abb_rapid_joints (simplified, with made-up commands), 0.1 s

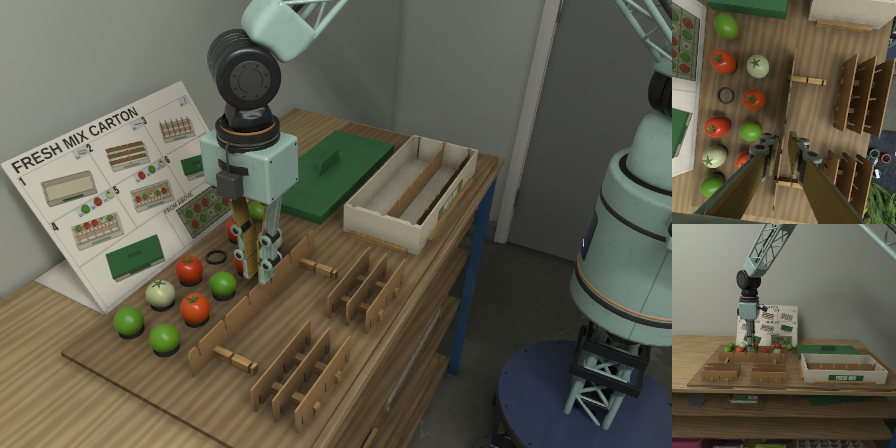R joints -47 44 91 -1 44 138, 614 622 106, 2 0 -100, -100 0 -2, 18. Torso joints 147. Base. Camera 161 1184 695, 39 -72 -58, -88 -48 1
MoveAbsJ [-47.2,44.5,90.9,-1.5,44.0,138.4], v10, fine, tool0;
g_MoveTo 18.0;
Set_torso [146.8];
Set_base [0.0,0.0,0.0];

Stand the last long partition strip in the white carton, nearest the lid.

MoveAbsJ [-47.2,45.4,91.3,-1.5,42.5,138.5], v150, fine, tool0;
Set_base [-0.1,0.0,0.0];
